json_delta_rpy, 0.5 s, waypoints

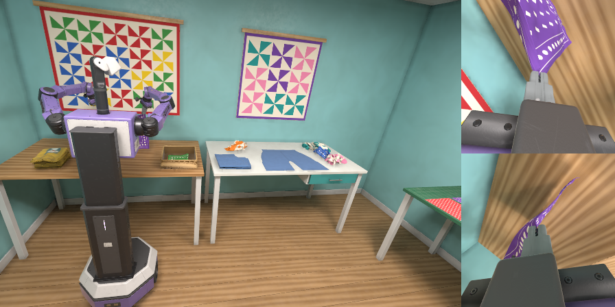R 683 -103 384, 29 30 -91, -64 -65 -41, 2. L 677 223 385, 30 -29 -91, -65 63 -41, 1. Base. Camera -1305 -464 881, 90 -20 -39, -17 -98 9

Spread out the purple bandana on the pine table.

{"right": {"position": {"x": 12.9, "y": -4.5, "z": -2.2}, "rotation": {"roll": 0.3, "pitch": -0.7, "yaw": 0.0}, "grip": 0.05}, "left": {"position": {"x": 12.7, "y": 4.7, "z": -4.6}, "rotation": {"roll": 0.0, "pitch": -0.1, "yaw": 0.0}, "grip": 0.00}}
